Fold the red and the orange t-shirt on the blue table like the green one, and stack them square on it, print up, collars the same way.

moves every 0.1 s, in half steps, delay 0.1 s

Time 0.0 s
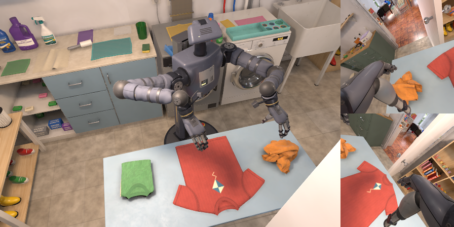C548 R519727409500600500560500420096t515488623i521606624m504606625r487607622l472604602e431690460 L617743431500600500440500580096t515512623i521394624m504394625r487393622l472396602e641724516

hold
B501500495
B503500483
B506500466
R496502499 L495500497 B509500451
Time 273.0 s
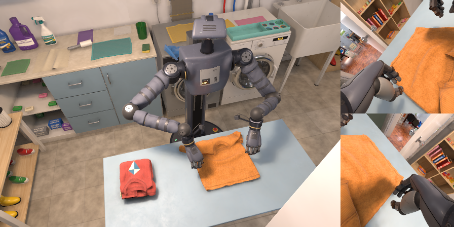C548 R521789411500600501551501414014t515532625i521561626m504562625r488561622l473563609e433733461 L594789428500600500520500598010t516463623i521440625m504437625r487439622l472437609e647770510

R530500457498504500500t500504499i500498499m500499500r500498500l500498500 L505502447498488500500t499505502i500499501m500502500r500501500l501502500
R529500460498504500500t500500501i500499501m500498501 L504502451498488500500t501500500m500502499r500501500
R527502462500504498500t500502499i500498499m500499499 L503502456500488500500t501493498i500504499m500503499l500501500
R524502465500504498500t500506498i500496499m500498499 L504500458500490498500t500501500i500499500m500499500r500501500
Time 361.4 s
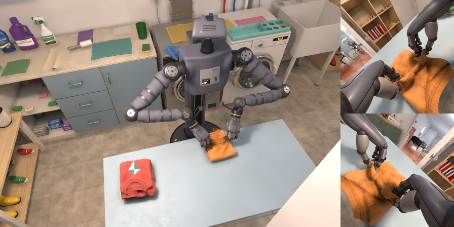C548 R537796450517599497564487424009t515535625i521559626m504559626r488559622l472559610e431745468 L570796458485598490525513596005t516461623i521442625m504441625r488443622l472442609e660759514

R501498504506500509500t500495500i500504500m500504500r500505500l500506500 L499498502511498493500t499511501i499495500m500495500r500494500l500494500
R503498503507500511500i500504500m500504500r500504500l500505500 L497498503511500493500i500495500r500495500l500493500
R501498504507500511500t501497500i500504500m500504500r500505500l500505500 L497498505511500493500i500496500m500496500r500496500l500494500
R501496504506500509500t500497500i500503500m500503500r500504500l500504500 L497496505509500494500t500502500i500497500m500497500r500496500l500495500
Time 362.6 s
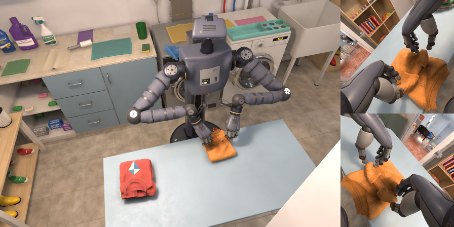C548 R536789451505600504565500424024t515528624i521567625m504567625r488567622l472568610e436742461 L570789459493600502525500597023t515472624i521434625m504434625r488433622l473431609e657755505

R500490492500498500500 L502490491500502500500
R501496489t500501500r500499500 L501496489t500499500r500501500l500501500
R503500487i500499500m500499500 L503500487500502500500t500495499i500502500m500501500
R504500484500498500500t500502500i500497500m500498500r500498500l500498500 L504500484t500498500m500502500r500502500l500502500
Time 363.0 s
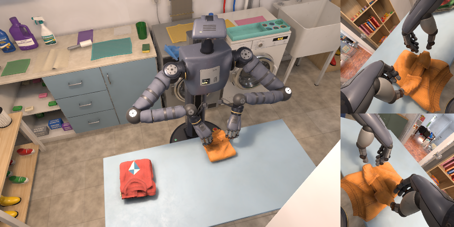C548 R536787449505600505566500425023t515528624i521567625m504567625r488566622l472568610e436740460 L571787457493600502527500596023t515472624i521434625m504434625r488434622l473432609e657754504

R506500482t501505499i500498500m500499500 L506500482500502500500t500497500i500501500m500501500
R507500480500498500500t500503500i500497500m500497500r500497500l500497500 L505500478t500499500i500502500m500503500r500503500l500503500
R509500477t500503499m500499500r500498500 L504500476t500496499m500501500r500502500e500488492
R508500475t501508498i500496499m500498499r500497500l500497500 L504500474500502500500t500499500i500502500m500502500r500503500l500503500
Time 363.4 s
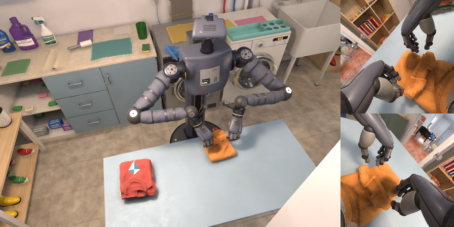C548 R538787445505600505567500426016t515532624i521563625m504564625r488563622l472565610e438740459 L572787452493600502528500596016t515468624i521437625m504437625r488437622l472435610e657752503

R507502471500498500500t500501500i500499500m500499500 L503502472t500498500
R509502471t500505499i500497499m500498500r500496500l500496500 L505502470t501491497i500505498m500503499r500504500l500503500
R511502468t499498502i500499501 L504500468500502500500t500499500i500502500m500502500
R511502470t500499501i500499500m500498500e509490487 L504500468t501493498i500504499m500502499
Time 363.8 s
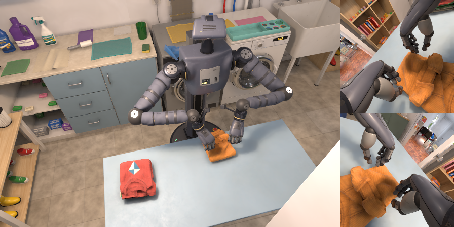C548 R540787439505600505567501426010t515536623i521560625m504562625r488560622l472562610e439739458 L573787447493600502529500596008t516463622i521440624m504439625r488440622l472438610e657751502

R508500482500498500500t501507498i500496499m500497499e506494492 L503502481t499504502i500499501m500502501
Rt500501500i500498500m500498500e500498498 L502500493t500499500i500501500m500501500
R498500500t500505499i500498500m500499500 Lt501490496i500506498m500503499
Rt501510496i500495498m500498499 Lt500500501i501500500m500501500
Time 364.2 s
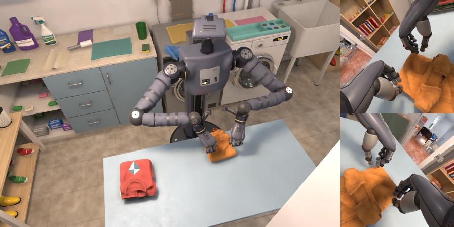C548 R541787436505600505568501427005t516538623i521558625m504560625r488559622l472561610e441739456 L573787443493600502530500596007t515463623i521441625m504441625r488441622l472439609e656750501

Rt500499500i500499500m500501500 Lt500495499i500502500m500502500
Rt499493502i500502501m500499501 Lt499507503i500498502m500500501
R500506502t499492503 L499506502t499500500i499500500m500501500
R502518508 L495518505t499506502i500499501m500499501
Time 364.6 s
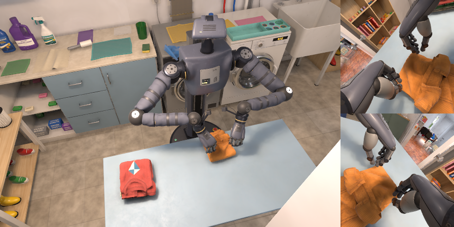C548 R541788436505600505568501427006t515538624i521557625m504559625r488559622l472561610e440738456 L573787443493600502529500596003t515460623i521443625m504442625r488441622l472439609e656750501

R502526510 L492526508t500503501l500501500
R502526510 L492528510
R502524510 L494526508
R502524510 L496524507
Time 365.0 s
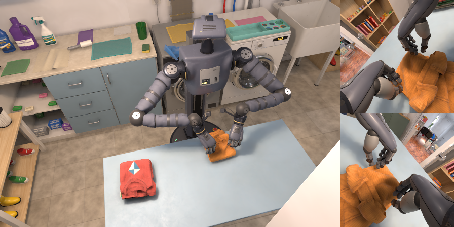C548 R541793438505600505568501427008t515535625i521558625m504558625r488559622l472561610e441741457 L572793445493600502530500596007t515464624i521442626m504442626r488441622l472439609e656753502

R501522506 L497522505
R501520504 L499520502
R501518504 L499520502
R501518504 L499518502
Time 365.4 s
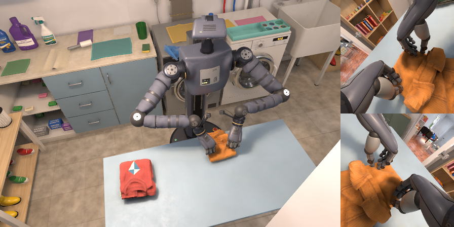C548 R541798439505600505568501427008t515535625i521558625m504558625r488559622l472561610e441744458 L571798446493600502530500596007t515464624i521442626m504442626r488441622l472440609e655756503

R500518502 L498516500
R500516500 L498516500
R500514500 L499514502
R500510502 L500510502
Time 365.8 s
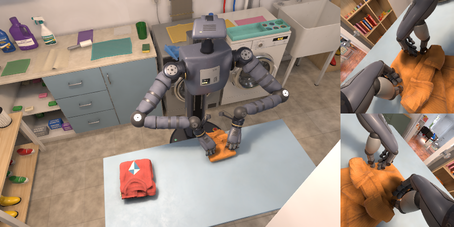C548 R542801439505600505568501427008t515535625i521558625m504558625r488559622l472561610e442746459 L571801446493600502530500596007t515464624i521442626m504442626r488441622l472440609e654757504

R500506502 L500506500m500501500
R500504502 L500504502t500501500
R501502504 L499502502
R499502504 L499502504m500500499
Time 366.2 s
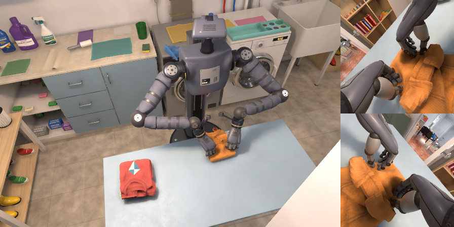C548 R542802439505600505568500427007t515536625i521558625m504558625r488559622l472561610e442746459 L571802446493600502530500596007t515464624i521442626m504442626r488441622l472440609e654758504

R499502504 L500502506i500500499
R498502507 L500502506
R498502507 L500502506
R498502507m500499500 L498502507
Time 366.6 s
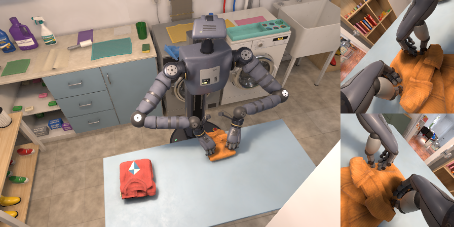C548 R541802441505600505568500427007t515536624i521558625m504558625r488559622l472561610e441747459 L570802447493600502529500596007t515464624i521442625m504442625r488441622l472440609e654758505

R498502509 L498502507i500499500m500499500r500503500l500502500
R498502509 L498500509t500496499i500501500m500501500r500504500l500504500
R496502509 L500500508t501494498i500502499r500504500
R497502511 L498502509t501494498
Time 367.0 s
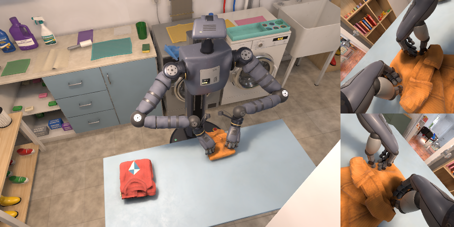C548 R541802442505600505568500427006t515536624i521558625m504557625r488559622l472561610e441747460 L570802449493600502530500596005t515462624i521442625m504442625r488444622l472442610e654759505

R497502513t501499500 L498502509l500501500
R497502513500500500500m500501500 L498500509
R497502513 L498500509
R497502513t500499500 L497500511
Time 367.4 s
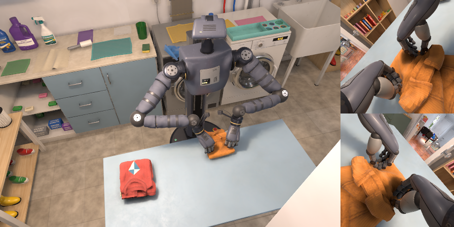C548 R541802444505600505568500427007t515536624i521558625m504558625r488559622l472561610e440747460 L570802450493600502530500596000t516457622i521444624m504443625r488446622l472444609e655759506

R498500515 L497500511e502496500
R496500516i500499501 L497502511
R496502516 L497500511
R496502517i500499500 L497500513
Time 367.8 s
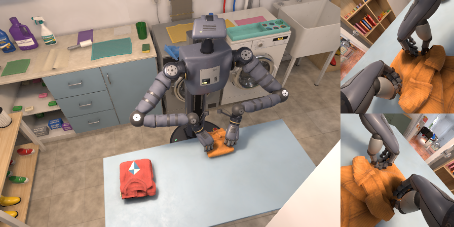C548 R540802448505600505568500427007t515536624i521558626m504558625r488559622l472561610e439748462 L569802453493600502530500596000t516457622i521444624m504443625r488446622l472444609e655759506

R497502513 L498500509
R498502507 L499502504
hold
Rm499500500
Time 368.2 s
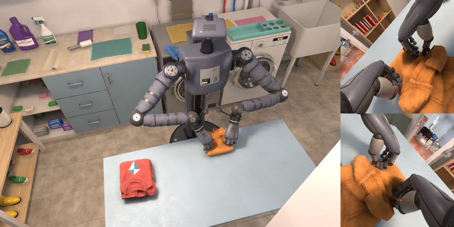C548 R539802450505600505568500427007t515536624i521558626m504558625r488559622l472561610e439748462 L569802454493600502529500596000t516457622i521444624m504443625r488446622l472444609e655759507

Rt499499500i500499499 L500500500
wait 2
R500494500502498500500m501500500 L500494500502502501500
R500486500504496501500t500500501 L500486502504504501500
R500484502504496501500 L503484503504504501500
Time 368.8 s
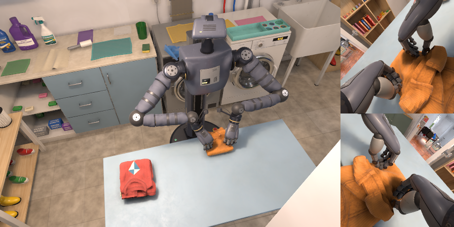C548 R539801450505600506569501427008t515535624i521557625m504558625r488559622l472561610e439748462 L569801454493600503530499595000t516457622i521444624m504443625r488446622l472444609e655759507

R500486502506496500500t500501500i500501500e499482490 L501486504504504501500
R500488502506496500500 L499490504504506501500
R499492502504496501500 L500492506507506502500i500500501
R500496506505494503500 L500494508507504502500t499507503i500498502m500499501r500495500l500496500
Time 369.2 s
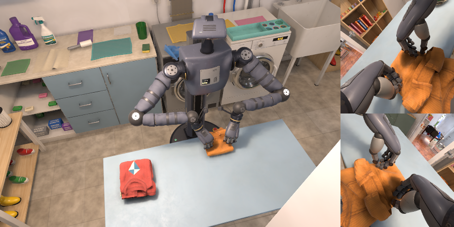C548 R539798450504599510571504430007t515536624i521558625m504558625r488559622l472561610e439744460 L569798455492599507534496594000t516457622i521444624m504443625r488446622l472444609e656757506

R499498511507494502500 L501498510506504500500
R498498515507494502500 L498500515506506500500
R496498517507494502500 L497500519506508500500t500502500r500499500
R495500522507492502500 L496500524506508500500
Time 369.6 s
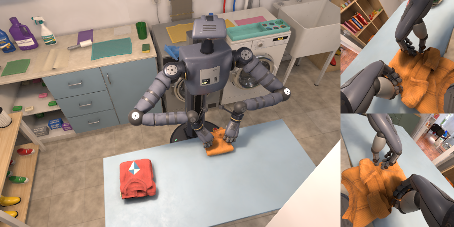C548 R539798453502599515574509433007t515536624i521558625m504558625r488559622l472561610e439743460 L568798458492599512538492592007t515464625i521442626m504442626r488441622l472440610e657756506

R496500517 L496500517506504499500
hold
hold
L500500500
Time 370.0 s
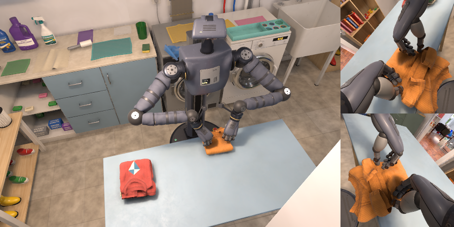C548 R538798456500599517576511435007t515536624i521558625m504558625r488559622l472561610e438743460 L568798461493598516540488591007t515464624i521442626m504442626r488441622l472440610e657755505

hold
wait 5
R500500508502498501500 L498500507502502500500
R498500515 L498500515504502499500
R496500516503496503500 L496500517504504501500
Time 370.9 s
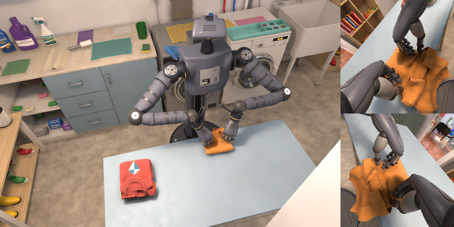C548 R538798457500598518576512436007t515536624i521558625m504558625r488559622l472561610e438743460 L568798462493598517541488590007t515464624i521442626m504442626r488441622l472440610e657755505

R496500516505496503500 L497500519504504501500
R498500517505496503500 L497500519506504499500
R496502517505496503500 L496502517506504499500
R496502517505496503500 L494500518506504499500
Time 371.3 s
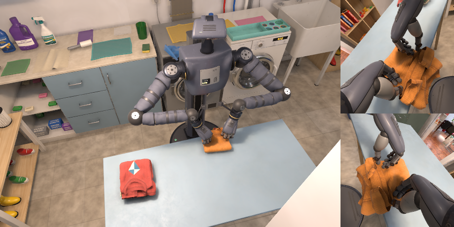C548 R537798460497598521577516439007t515536624i521558625m504558625r488559622l472561610e438743460 L567798467494598521543484589007t515464624i521442626m504442626r488441622l472440610e657756506

R496502517505496505500 L495500520506504499500
R499500519505496505500 L495500520506504499500
R498500517505496505500 L496502517508504500500
R496500517505496505500 L496502517508504500500
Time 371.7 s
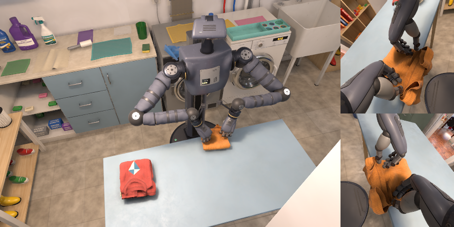C548 R536798464493597525579520442007t515536624i521558625m504558625r488559622l472561610e439743459 L566798471495597525546480587007t515464624i521442626m504442626r488441622l472440610e656756505

R496500517505496505500 L496500517506504499500
R497500519505496505500 L495500520505504497500
R497502519505496505500 L497500519508504498500
R496502517505496505500 L497502519508504498500
